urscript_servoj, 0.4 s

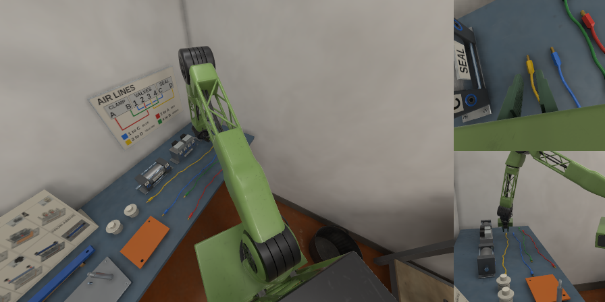R joints -1 57 110 79 -33 -21, 886 -110 43, 30 -53 -79, -87 -49 0, 24. Torso joints 805. Base. Head -23 47. Camera 14 163 877, 63 -27 -73, -39 -92 0
servoj([-0.0235, 0.9949, 1.9183, 1.3835, -0.5743, -0.3680])
rq_move(196)
set_torso([0.805])
set_base([0.000, 0.000, 0.0000])
set_head([-0.4033, 0.8148])

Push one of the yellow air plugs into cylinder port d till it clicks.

servoj([-0.0153, 1.0022, 1.9078, 1.3896, -0.5729, -0.3821])
set_base([0.000, 0.000, 0.0003])
